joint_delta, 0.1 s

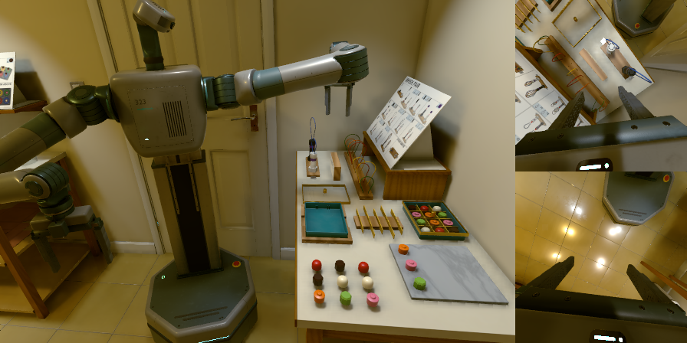R joints 61 50 -68 128 -106 100 -107, 465 -236 78, 0 0 -100, 0 100 0, 128. L joints 111 58 67 107 -101 -94 -36, -45 730 265, 6 1 -100, -76 -65 -5, 83. Torso joints 730. Base. Camera 1152 160 635, -88 14 -45, 18 98 -6

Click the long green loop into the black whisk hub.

R500500500500500501500500 L492530551451545544642500 B500500500
